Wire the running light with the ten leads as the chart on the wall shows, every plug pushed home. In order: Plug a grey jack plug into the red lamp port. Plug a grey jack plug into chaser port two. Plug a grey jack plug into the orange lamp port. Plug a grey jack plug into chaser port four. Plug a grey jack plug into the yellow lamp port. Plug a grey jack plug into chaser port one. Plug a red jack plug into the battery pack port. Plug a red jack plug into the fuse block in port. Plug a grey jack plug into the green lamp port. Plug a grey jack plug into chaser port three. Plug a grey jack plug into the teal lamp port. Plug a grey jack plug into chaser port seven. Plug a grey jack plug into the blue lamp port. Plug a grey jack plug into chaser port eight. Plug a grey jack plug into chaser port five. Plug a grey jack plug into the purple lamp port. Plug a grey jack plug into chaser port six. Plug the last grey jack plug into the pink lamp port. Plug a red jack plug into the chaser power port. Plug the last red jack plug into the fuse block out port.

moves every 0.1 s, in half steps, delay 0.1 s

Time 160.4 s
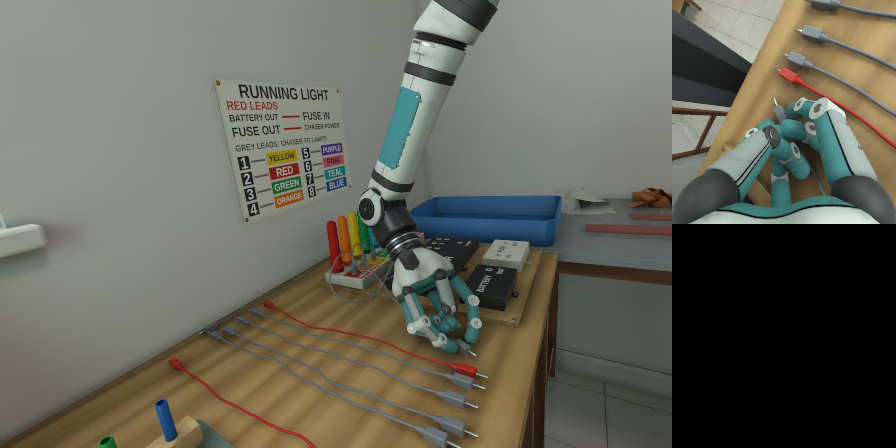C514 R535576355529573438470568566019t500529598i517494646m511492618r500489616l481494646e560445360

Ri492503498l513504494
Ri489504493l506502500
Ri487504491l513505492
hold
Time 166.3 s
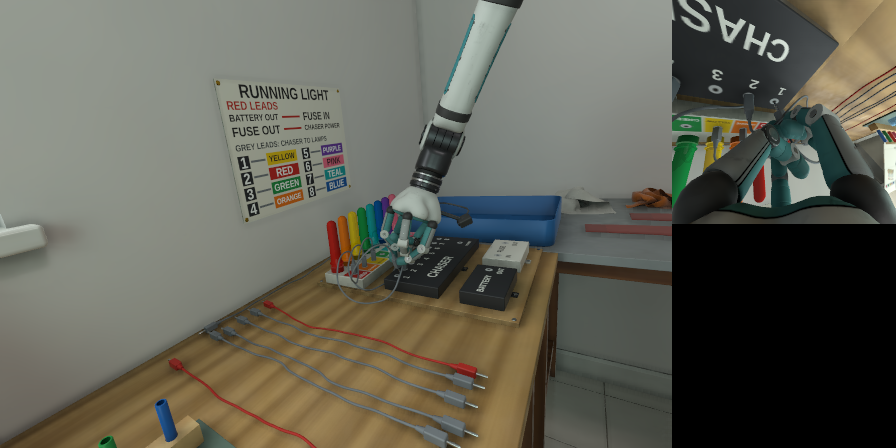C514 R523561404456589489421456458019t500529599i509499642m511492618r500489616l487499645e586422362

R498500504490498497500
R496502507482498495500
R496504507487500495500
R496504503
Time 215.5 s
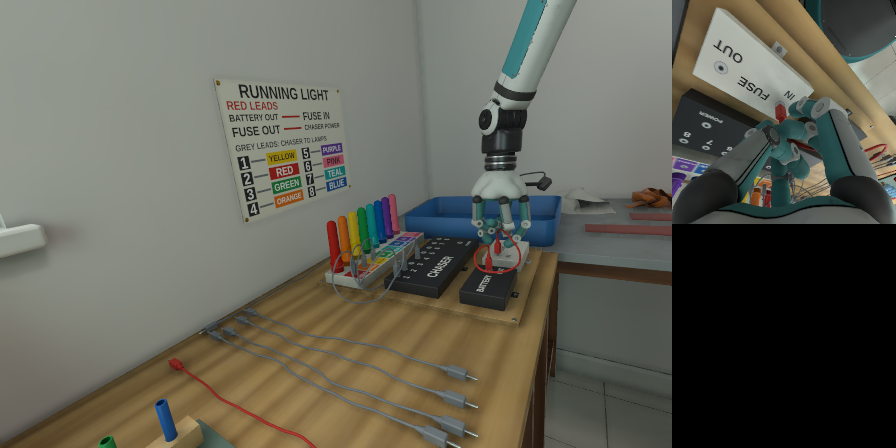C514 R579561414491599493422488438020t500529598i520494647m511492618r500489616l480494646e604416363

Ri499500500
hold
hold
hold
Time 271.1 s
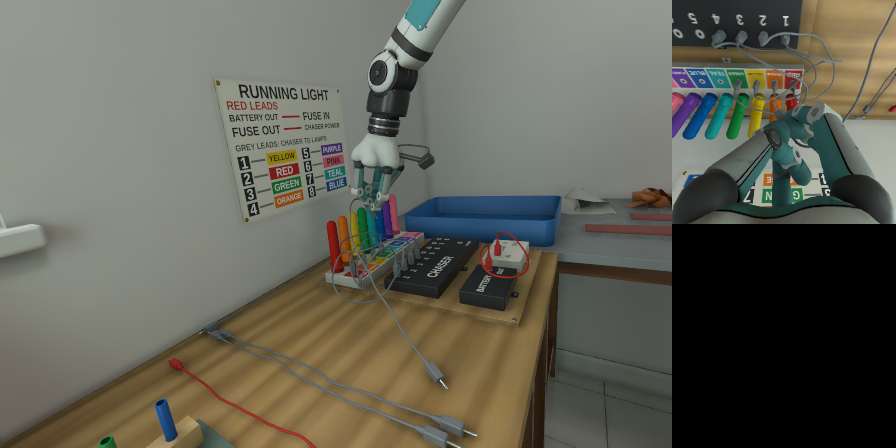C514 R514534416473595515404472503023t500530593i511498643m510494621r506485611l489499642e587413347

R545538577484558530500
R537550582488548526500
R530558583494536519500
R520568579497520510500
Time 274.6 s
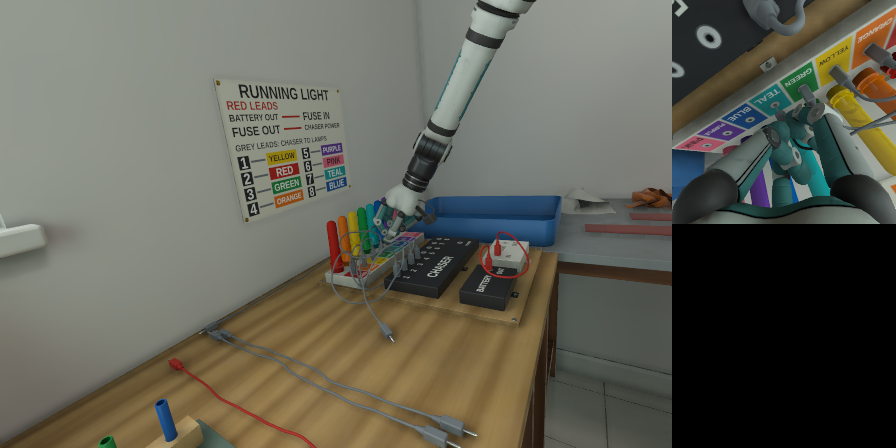C514 R526563449453585523427448544023t500530593i511499642m510494621r506485611l489500642e588434375

R506502497503500504500
hold
hold
hold
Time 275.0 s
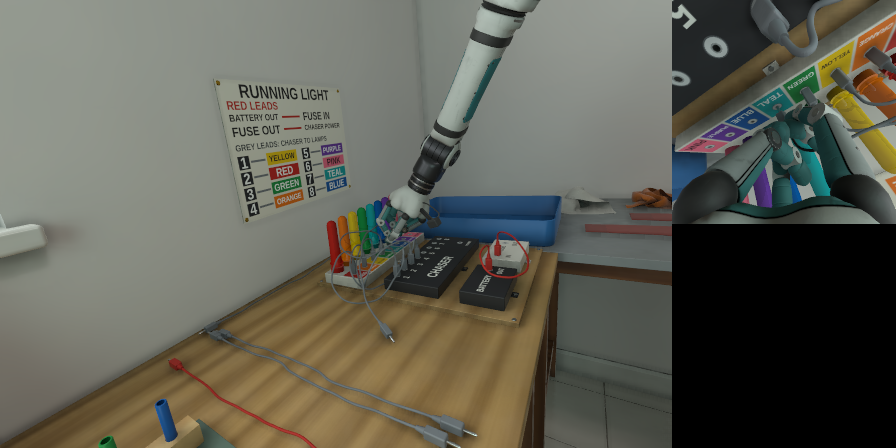C514 R526563449451584524428445543023t500530593i511500642m510494621r506485611l489500642e589434375

R503504499
R503508499
R502510496
R502512496
R501510498
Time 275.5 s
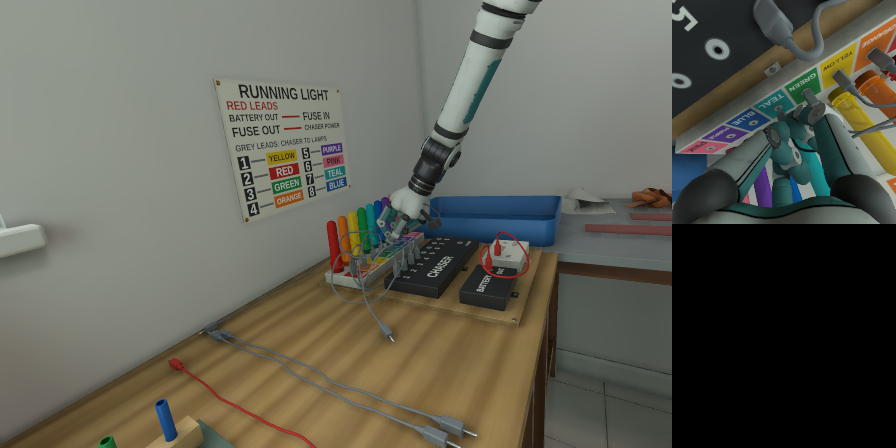C514 R527564449451584524428445543023t500530594i512500642m510494621r507485611l489501642e588434375

R503510499
hold
hold
hold
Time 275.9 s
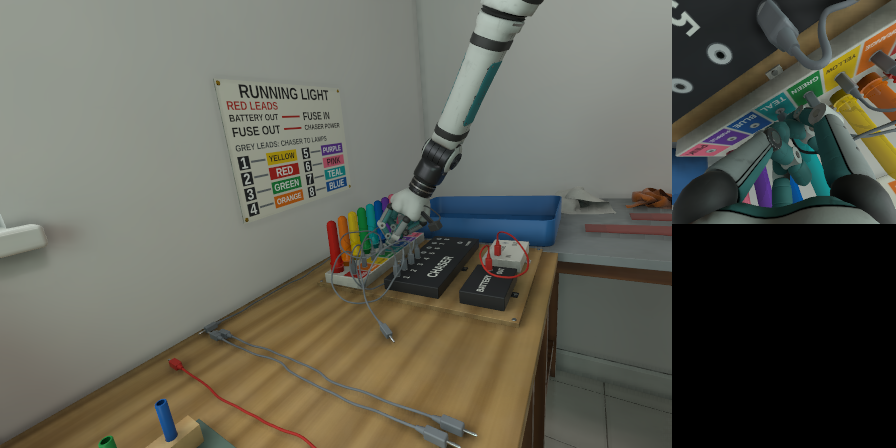C514 R527565449451584524428445543023t500530593i511501642m510494621r506485611l490502641e588435376

Ri506498500l494498500
Ri506497500l494497500
Ri506497500
Ri506497500l494497500
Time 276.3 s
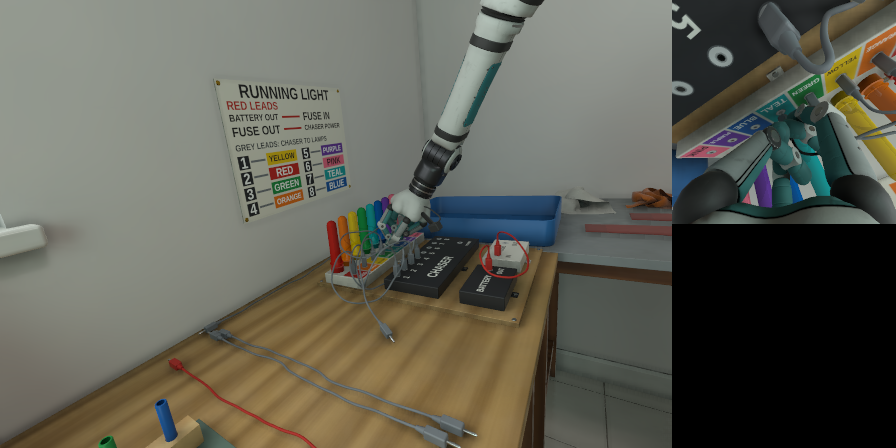C514 R527566449451584524428446543023t500530594i515500641m510494621r507485611l486500641e588435376

Ri507496503l493495503
Ri503496504l496496504
R501498498i498497502l501497503
Ri497498502l502499502
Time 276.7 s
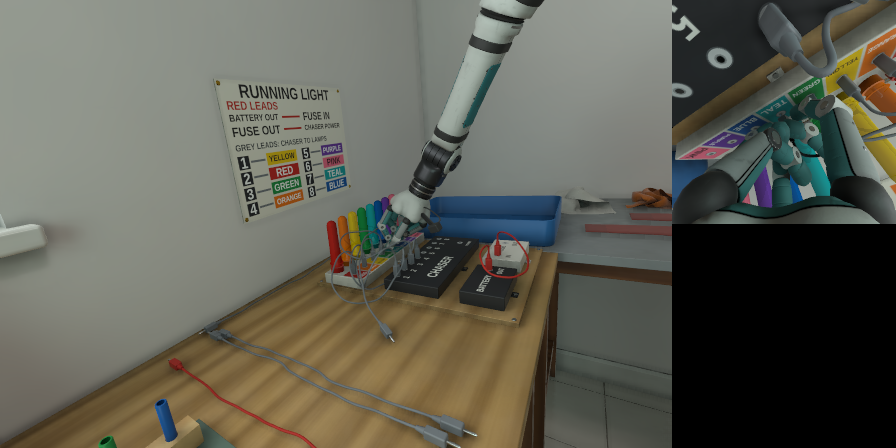C514 R527566449451584524428445543023t500530593i521496644m510494621r506485611l480496643e588435376

Ri499499502l501499502
hold
R501498498i500500501
hold
R501498498498500499500
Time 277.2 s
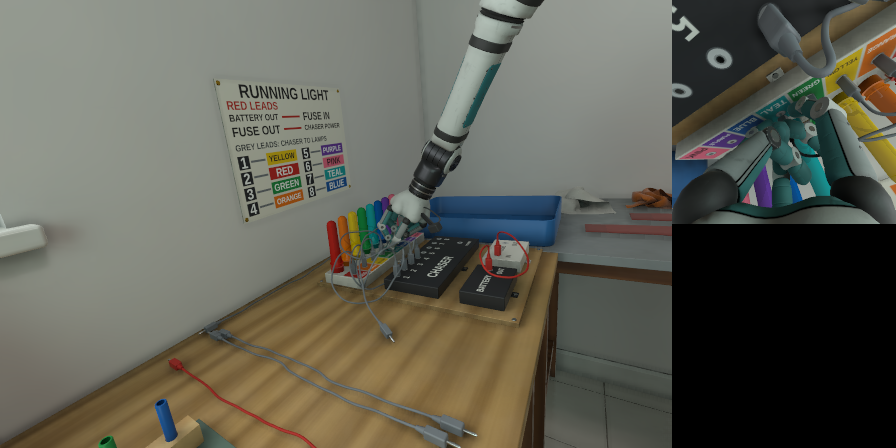C514 R527566449451584524428445543023t500530594i520494646m510494621r507485611l481494646e588435376

R498492499495502493500l500499501
R496486500494504485500
R493480501492504482500
R493480501491504479500
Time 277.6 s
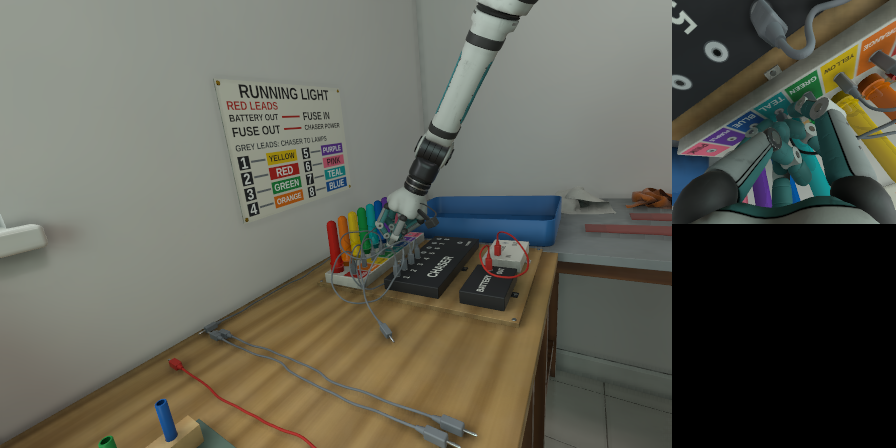C514 R526565449457588522425452546023t500530593i519494646m510494621r506485611l480493647e587435375

R495480504491504479500l500501499
R496482503493504480500
R497484501495504484500
R499490502497504489500
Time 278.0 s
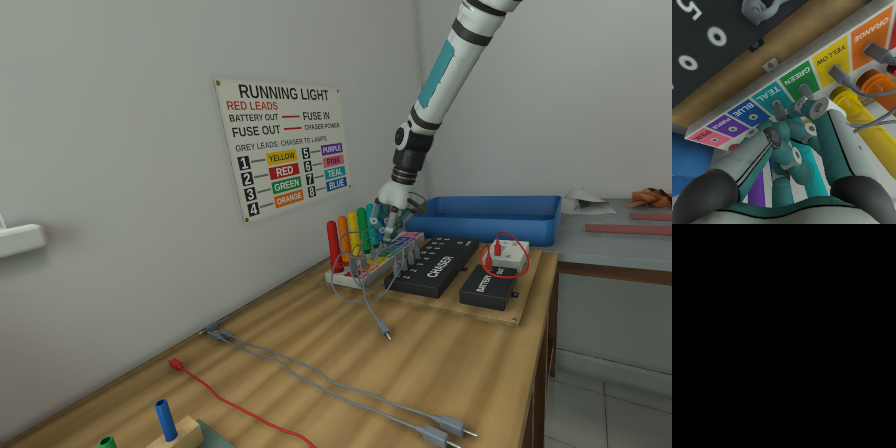C514 R525561449471594517421466551023t500530594i519494646m510494621r507485611l481494646e584435374

hold
hold
hold
Ri493502500l507502500
hold
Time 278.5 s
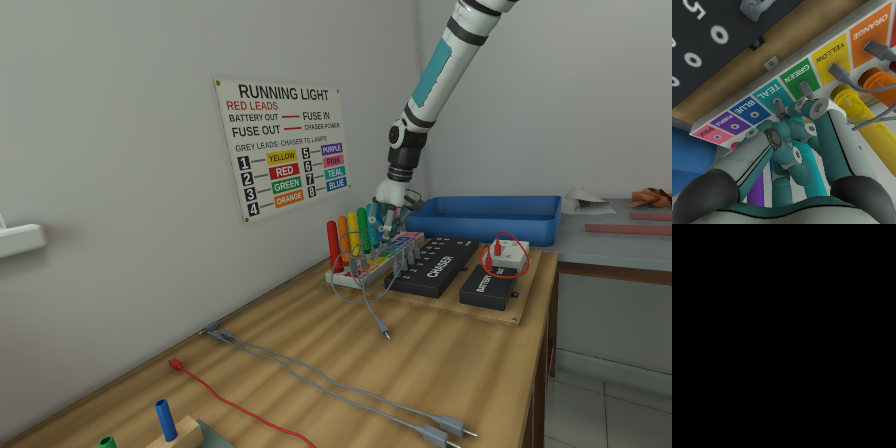C514 R525560450474595516420470552023t500530593i519494646m510494621r506485611l481494646e583435373

Ri493502499
Ri491503497l509503497
Ri490503496l510503496
Ri490503496l510503496
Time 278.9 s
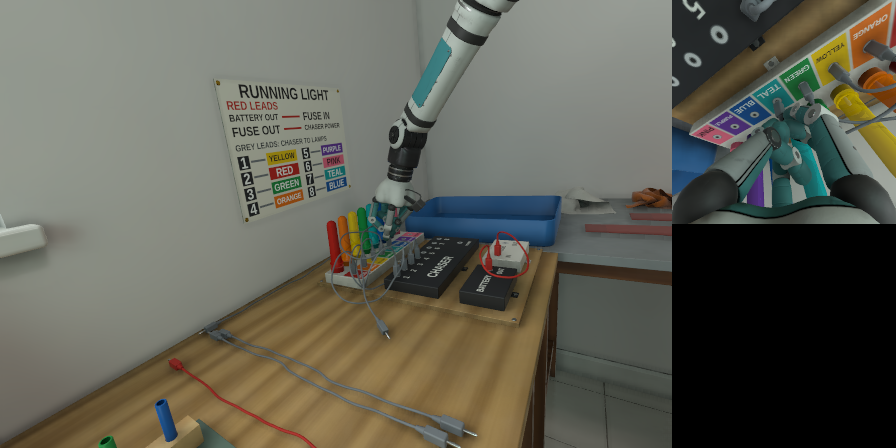C514 R525560450474595516420470552023t500530594i510497645m510494621r507485611l489497645e583435373

Ri490503495l510503496
Ri489503494l511502495
Ri489502494
R501498498
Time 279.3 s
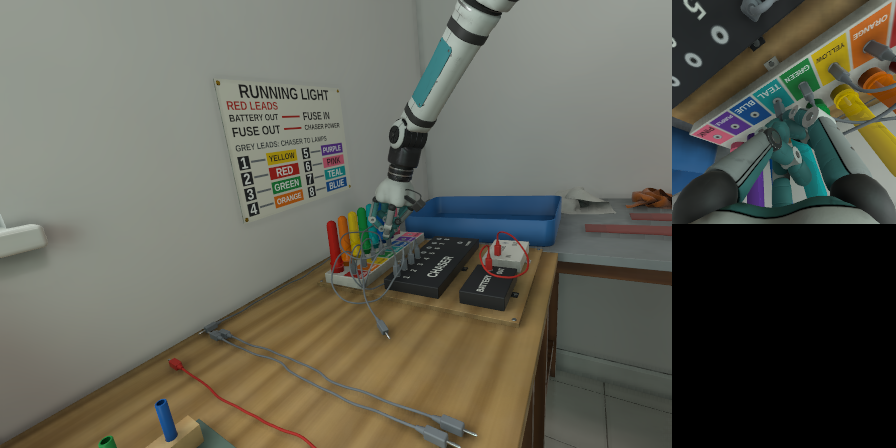C514 R525560450474595516420470552023t500530593i509498646m510494621r506485611l491498646e583435373

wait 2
R503502499
R503506499
R503510499
R504514497
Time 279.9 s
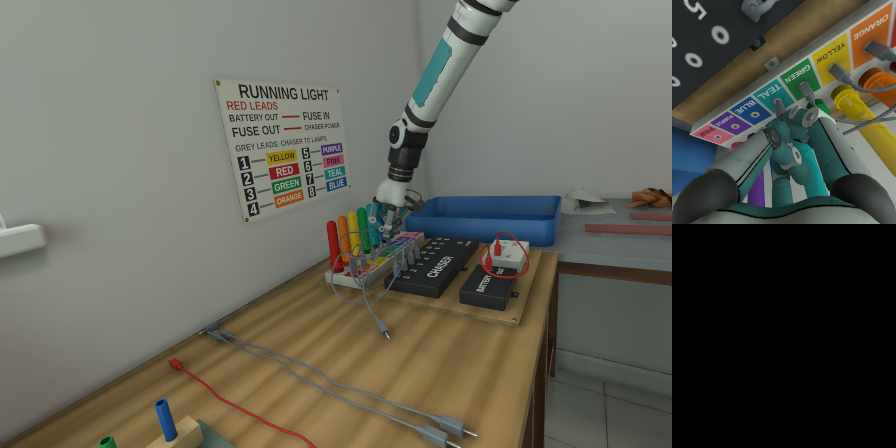C514 R525561450474595517420469552023t500530594i509499646m510494621r507485611l492499646e583435373

R505518496
R506522497500500500500l510499495
R507524495i490498495l509497496
R507524492i489498495l510498495
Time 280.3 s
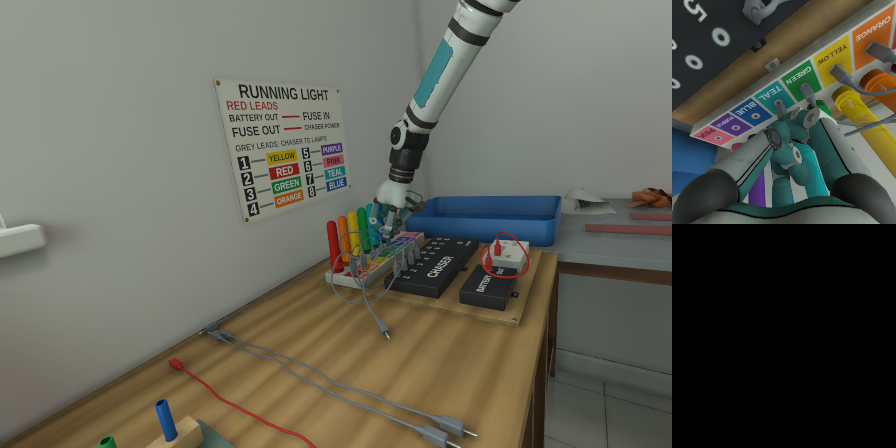C514 R526561449474595517421468552023t500530593i509502645m510494622r506485611l492502645e583435374

R507526495
R507524495
R507522495
hold
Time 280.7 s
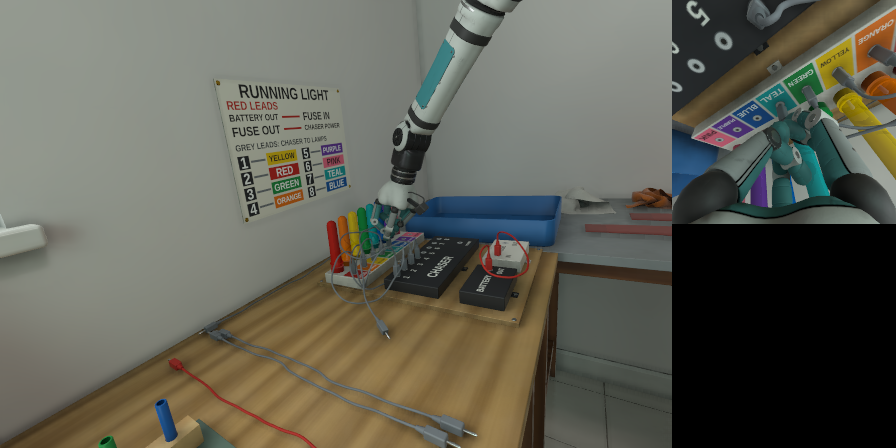C514 R526562449473595517421468552023t500530594i510503645m509494622r507485611l492503644e583435374

R505514496
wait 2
R505508496
R505502496
R505498496
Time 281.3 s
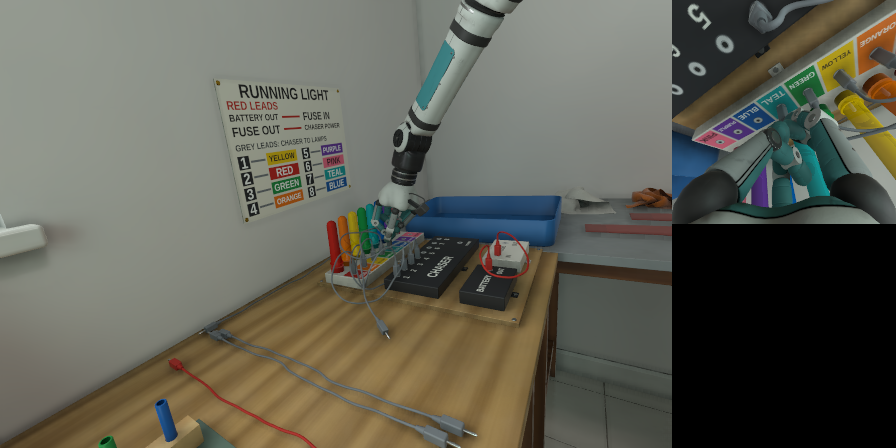C514 R526562449474595517421468552023t500530593i510503645m509494622r506485611l492503645e584435374

R505494496
Rl510498495
Ri488500494l510500494
hold
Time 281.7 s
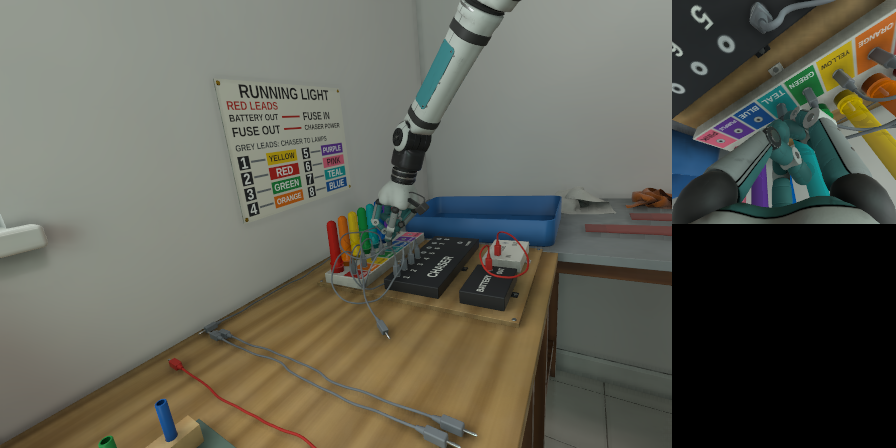C514 R527562449474595517420469552023t500530593i509501646m509494621r507485611l492501645e584435373

hold
Ri506498501l493498501
hold
Ri506498501
Ri506497500l494497500
Ri506496500l494496500
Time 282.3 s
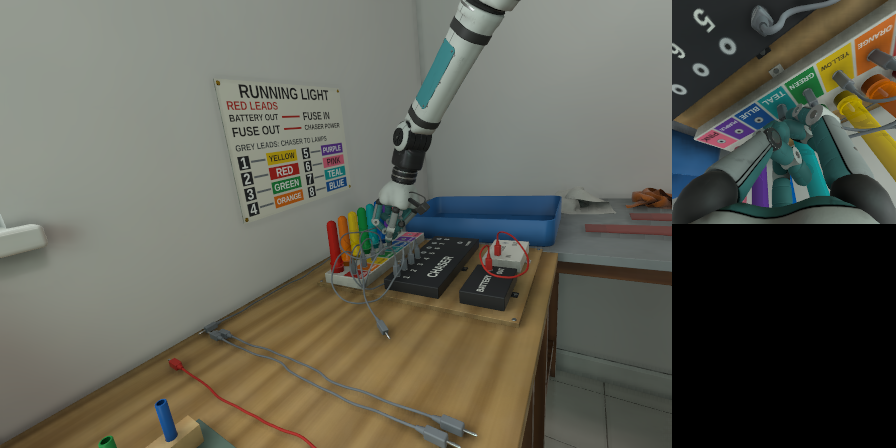C514 R527562448474595517420469552023t500530593i514499646m510494622r507485611l486499646e584434373

Ri505496500l495495500
Ri503497501l497496501
hold
hold
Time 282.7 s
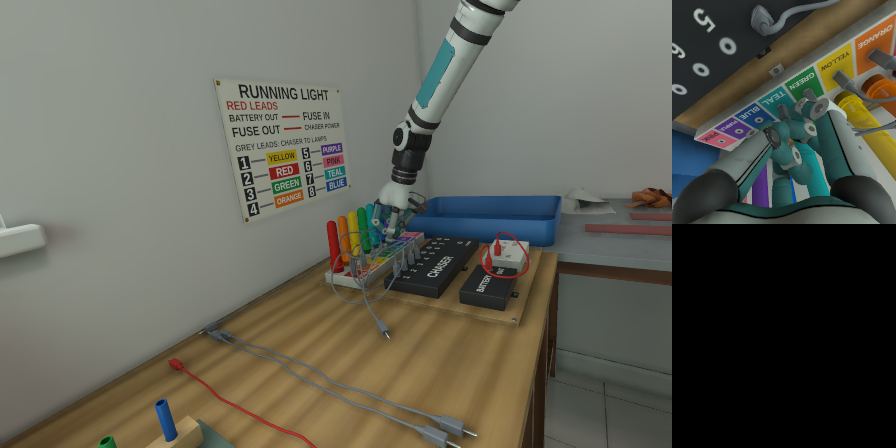C514 R527562449474595517420469552023t500530593i520495647m510494622r507485611l481494646e584435373

hold
R503484495
R505470487
R507450463494502499500
R507438433486506497500
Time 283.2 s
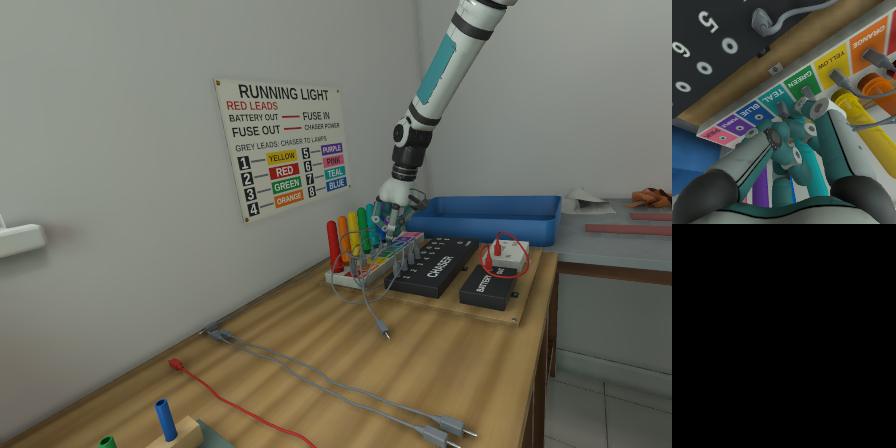C514 R527558446474595516421469552023t500530593i520494647m510494622r507485611l480494646e585430370

R500442409475512496500
R493458396465518493500
R486476392459522487500
R478486390459522482500
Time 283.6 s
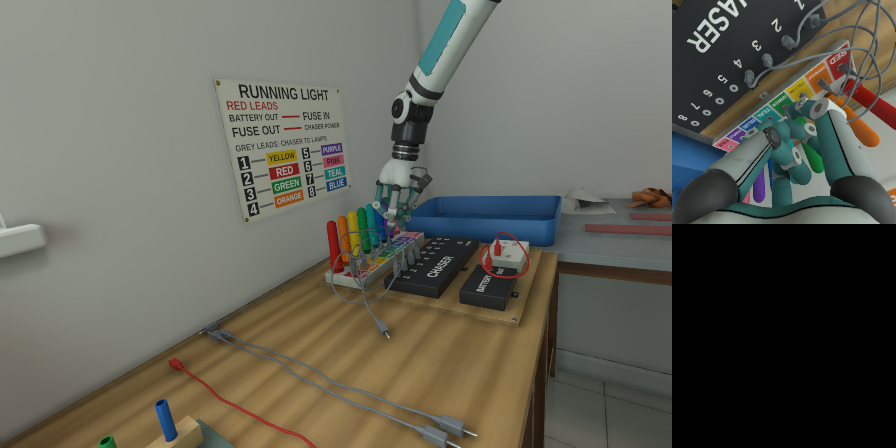C514 R527548430478597503425481563023t500530594i520494647m510494622r507485611l480494646e587423363

R473498390461522479500
R469506390462524477500
R465518392464524474500
R461526397468524471500
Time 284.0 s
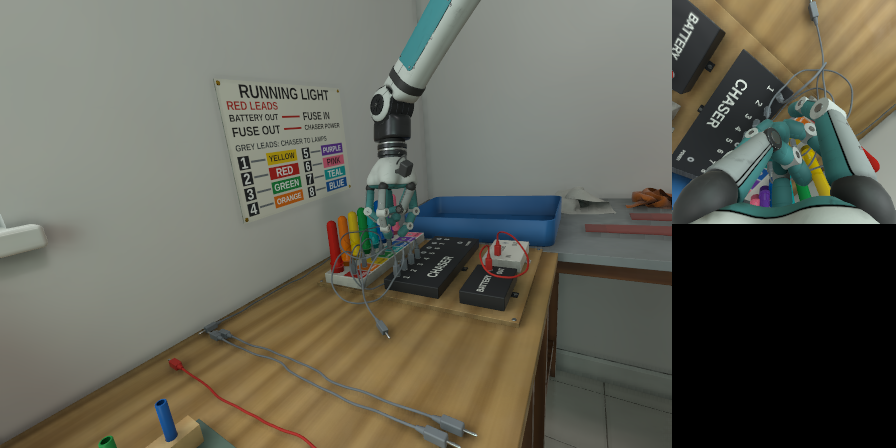C514 R521547403492597476439514578023t500531593i520494647m510494622r507485611l480494646e579425358

R456538401472522469500
R455548407475522466500
R458562422481520467500
R463570439486516472500
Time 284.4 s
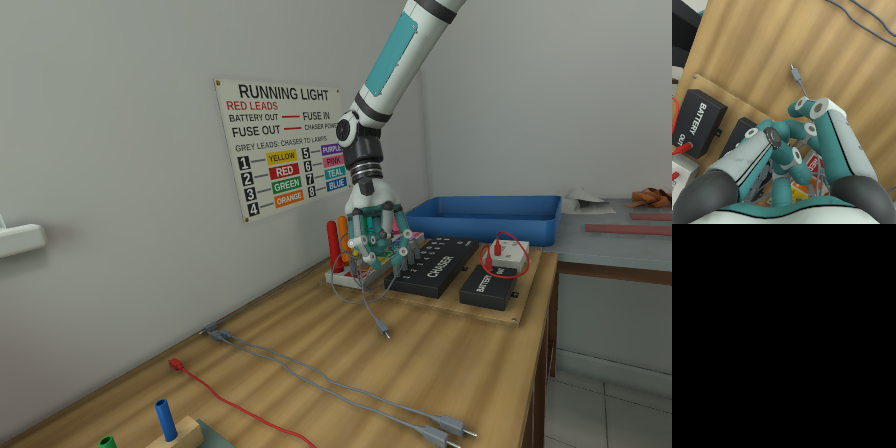C514 R513555384507591459456540581023t500530594i520494647m510494622r507485611l480494646e568433358

R476568460490510481500
R490556481494506490500
R498534495
R501516498
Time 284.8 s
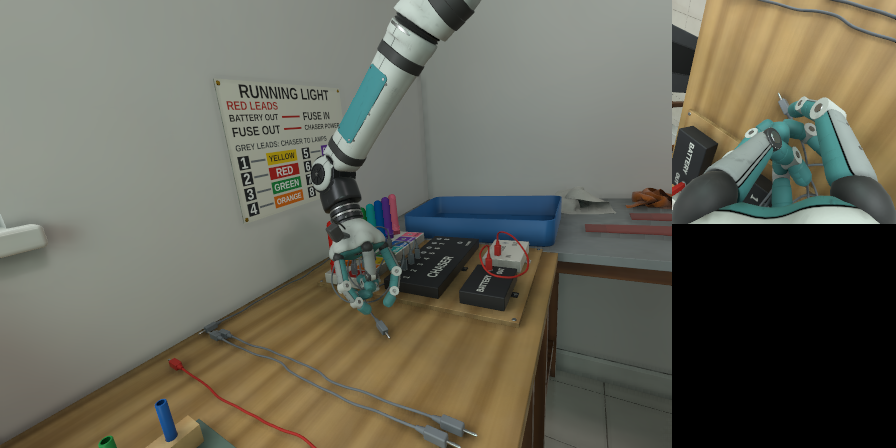C514 R507569374518586452471552580023t500530593i520494647m510494622r507485611l480494646e558447360

hold
hold
hold
hold
hold
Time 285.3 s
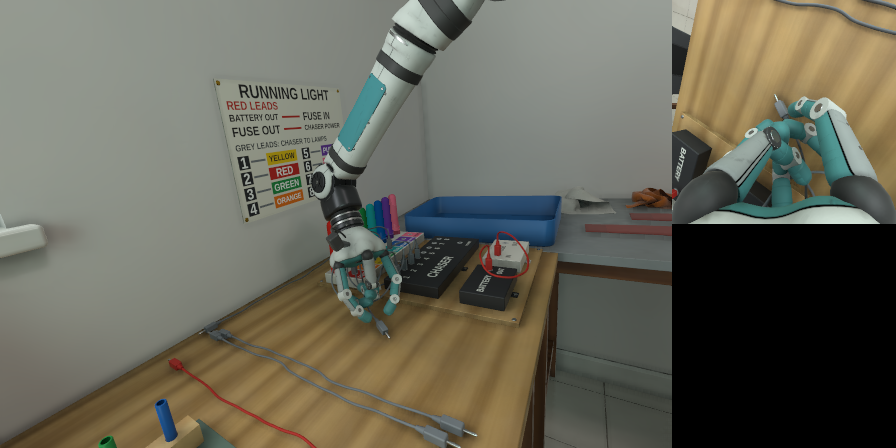C514 R507571374518586451471552580023t500530593i520494647m510494622r507485611l480494646e557449360

hold
hold
R504498502
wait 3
R502504496
R503512495
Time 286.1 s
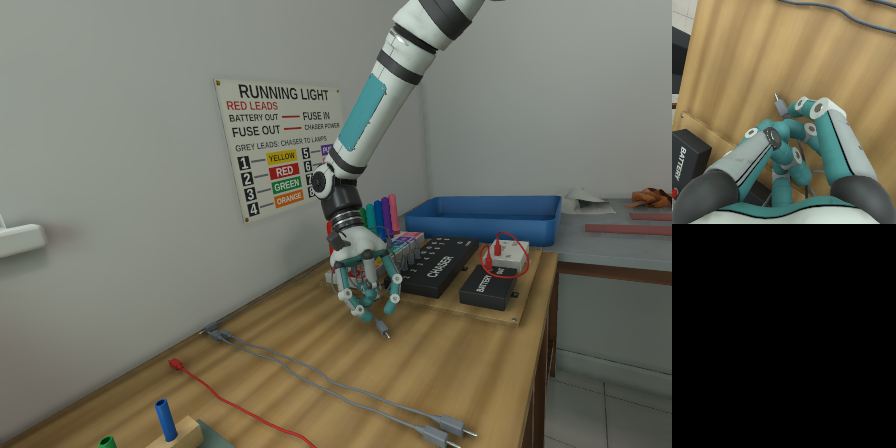C514 R507571374518586451471552580023t500530594i520494647m510494622r507485611l480494646e557449360

R504520493500498500500
R506522494
R506514494500498500500
R502506496
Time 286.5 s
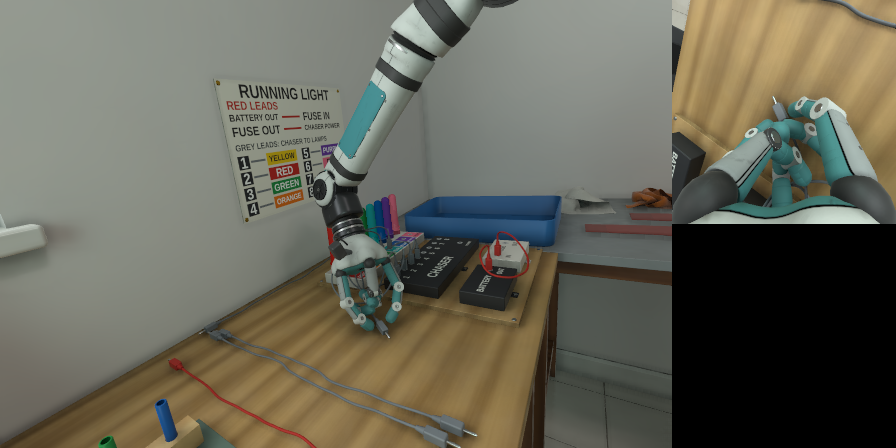C514 R508575373518586452470552580023t500530593i520494647m510494622r507485611l480494646e556451360

hold
R503500499i500499500
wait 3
R503498499i501501501l501500501
hold
Ri501502500
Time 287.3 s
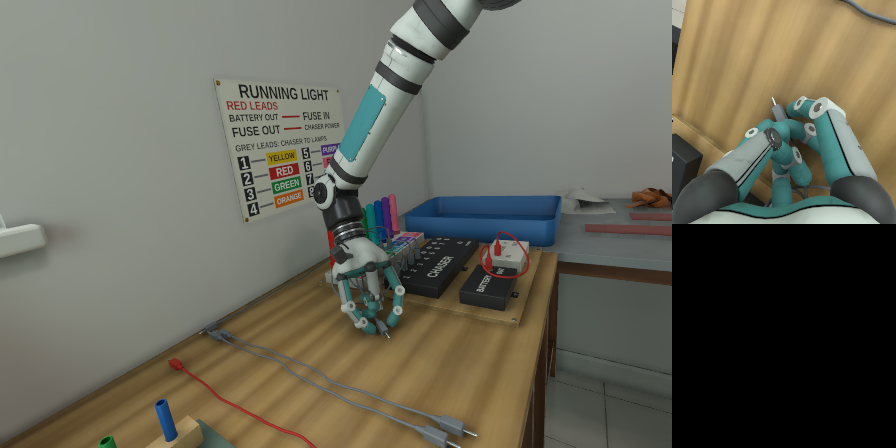C514 R508576373519585452470552580023t500531593i520494647m510494622r507485611l481494647e556451360

hold
R502498501l499501500
hold
Ri500499500l499500499
hold
Ri496499500l507502500
Ri489503496l513504494
Ri487505493l514504493
Ri487505492l513505492
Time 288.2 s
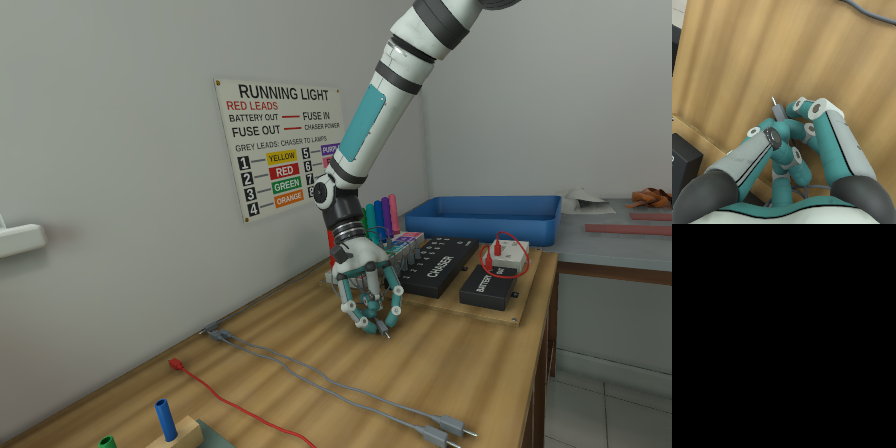C514 R508576373519585452470552580023t500530593i514495645m510494622r507485611l488496644e556451360

Ri487504491l513504491
Ri487503491l513502491
hold
Ri487501492
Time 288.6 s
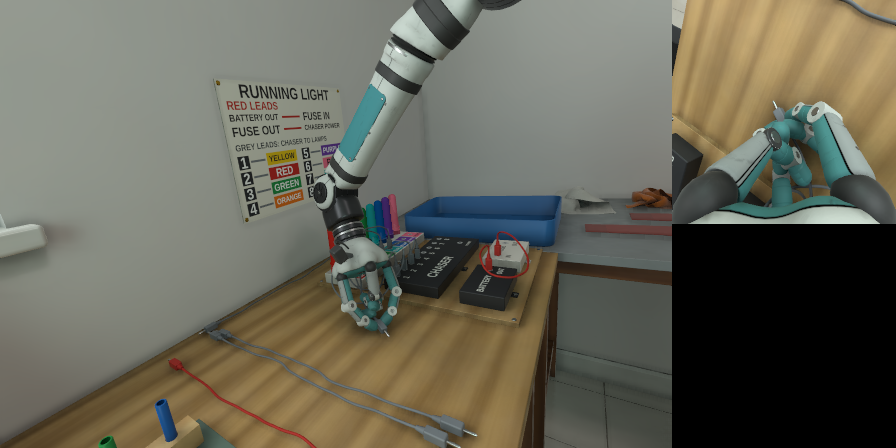C514 R508576373519585452470552580023t500531593i512498643m510494622r507485611l490500642e556451360

Rl512500493
hold
hold
R501484503
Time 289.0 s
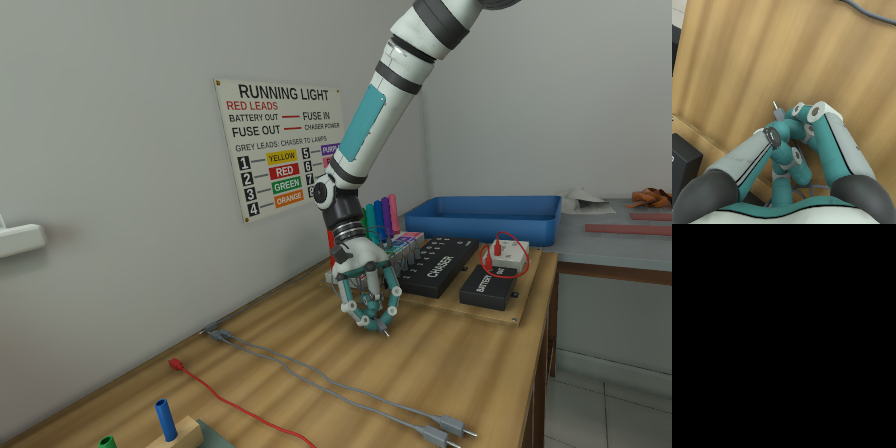C514 R508576373519585452470552580023t500530594i512498643m510494622r507484611l490500642e556451360

R500468512501500503500
R496448537503500511500
R492432561507498520500
R492428582514496533500
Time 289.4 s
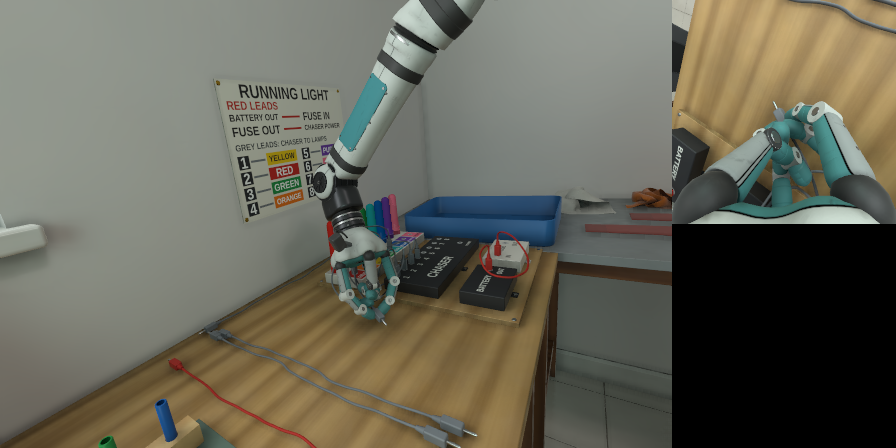C514 R507568378514587453467549581023t500531593i512498643m510494622r507485611l490500642e560445361

R496432591520496543500
R502438597525496546500
R507442600529494543500
R514448599534494539500
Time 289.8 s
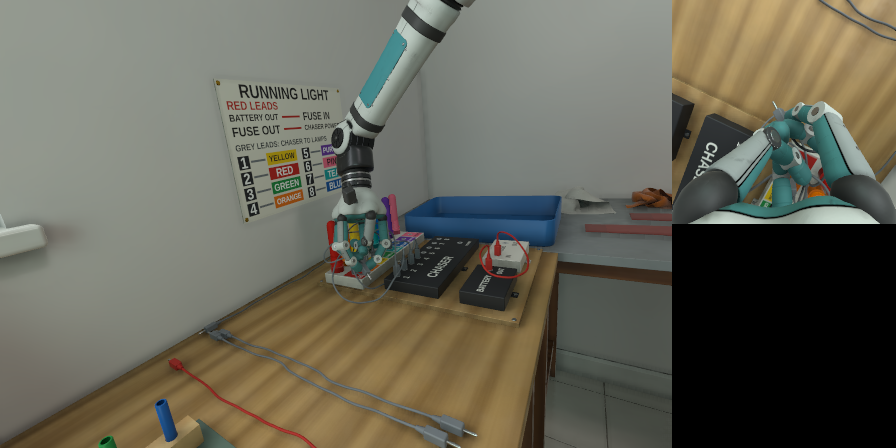C514 R505554398488594468453523585023t500530594i512498643m510494622r507484611l490500642e572432362

R523452599538494534500
R535458599542492527500
R548464597543490521500
R562470591542490514500
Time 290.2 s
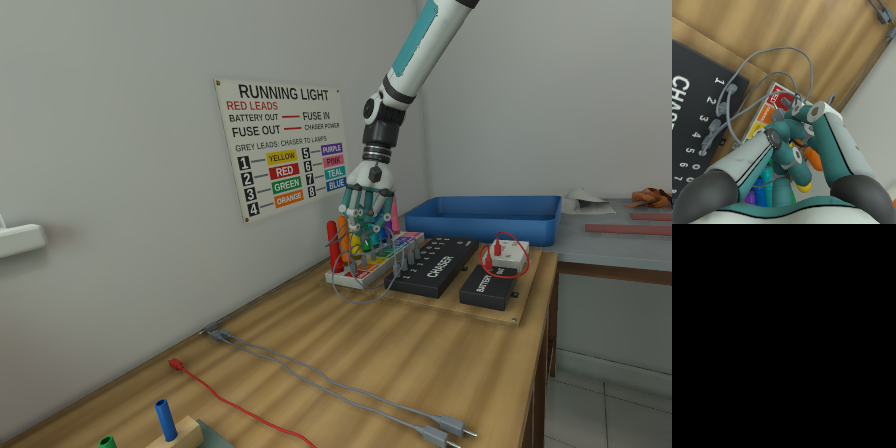C514 R509546418468594490447491584023t500530593i512498643m510494622r507485611l490500642e581425362

R577478585541490509500
R590490574538490502500
R601502566533490498500
R610516553525488496500
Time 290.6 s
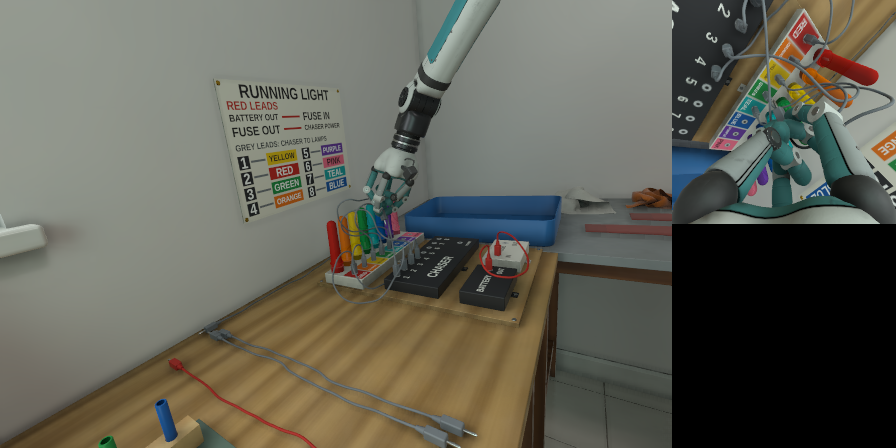C514 R524542437461591514442464573023t500531593i513497643m510494622r507485611l491498642e591420361

R613532539519488494500
R602550526515490494500
R586564517512492495500
R552566513
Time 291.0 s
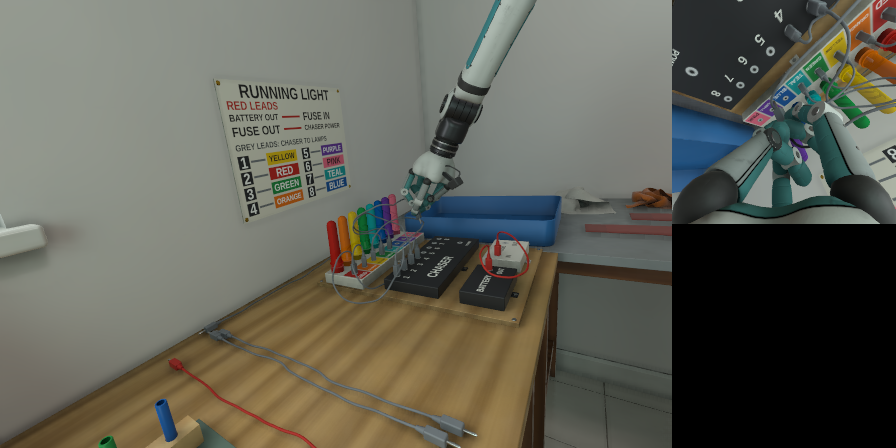C514 R549550447462589525435455561023t500530593i513498643m510494622r507485611l490499642e600421367

R524556511
R507536504
R502514501
hold
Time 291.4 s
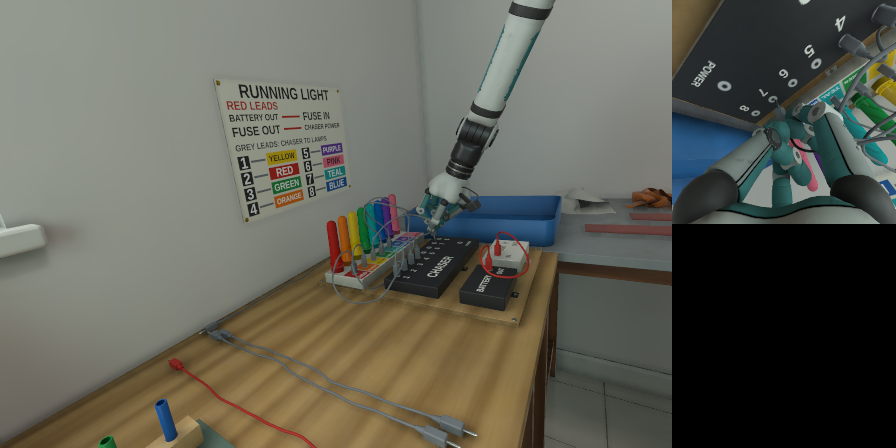C514 R554560449463589526434455560023t500531593i513498643m510494622r507485611l490498643e600425372

R499498497
hold
hold
hold
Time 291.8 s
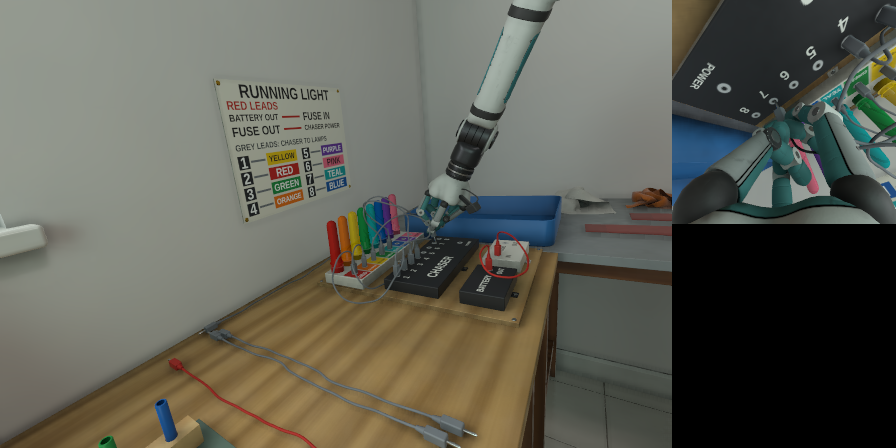C514 R554561449463589527434455560023t500530593i512498643m510494622r507485611l490499643e600425372

hold
hold
R499498497
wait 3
R501498498503490499500
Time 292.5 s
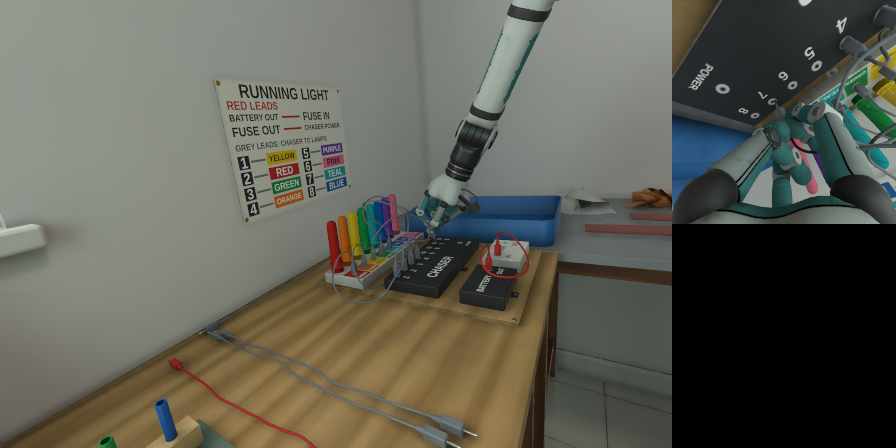C514 R554561449463589526434455560023t500530594i512498643m510494622r507484611l490499643e599425372

R500498500504478497500
R500498500504474497500
R500498500504474497500
R500500500505474498500
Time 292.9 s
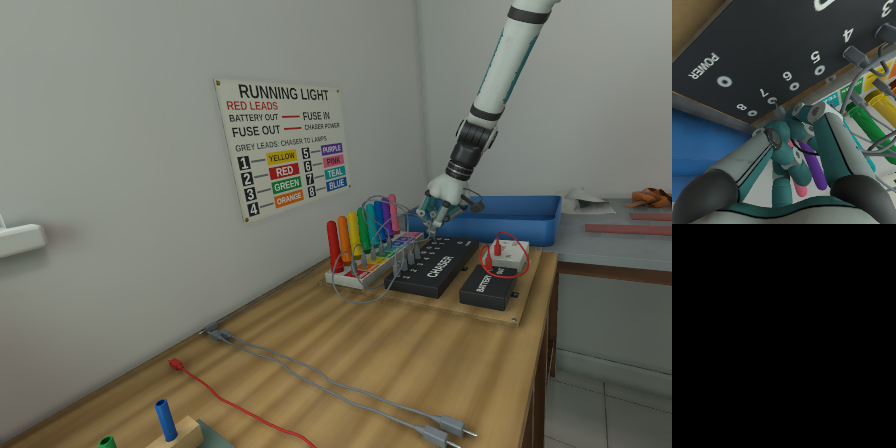C514 R553561449461589522424455546023t500531593i512498643m510494622r507485611l490499643e600426373

R500500500505476498500
R501502503
R500504504501496498500
R498504504
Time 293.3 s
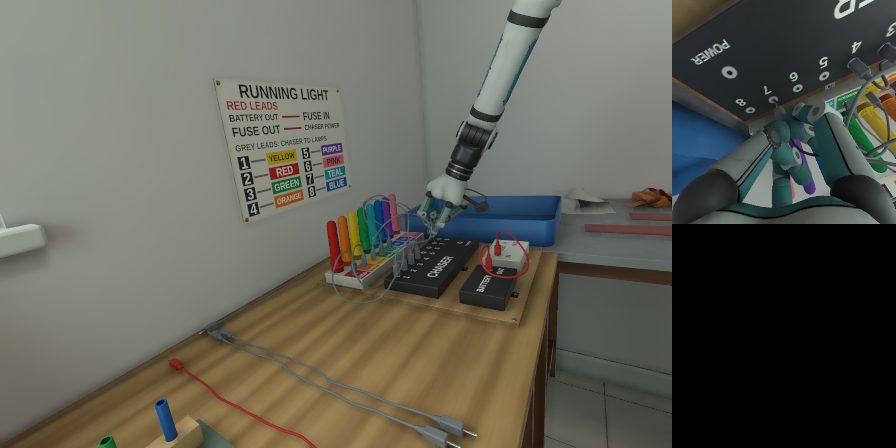C514 R553561450459589520419454536023t500531593i512498643m510494622r507484611l490499643e600427375

R498502504
R499502502
R501502503
R503502499503500504500
